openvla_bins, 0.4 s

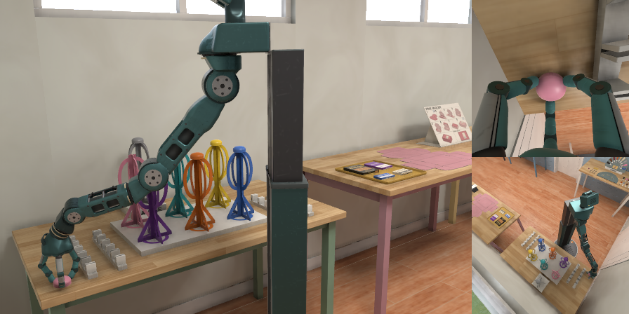R -559 390 1401, 2 98 22, 99 1 -12, 47, tips 0 -31 152, 28 16 152, -28 16 152. Base. Camera 1416, -2 -97 -22

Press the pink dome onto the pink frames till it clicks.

127 115 126 128 128 128 54 128 132 126 123 126 126 133 126 125 128 128 128
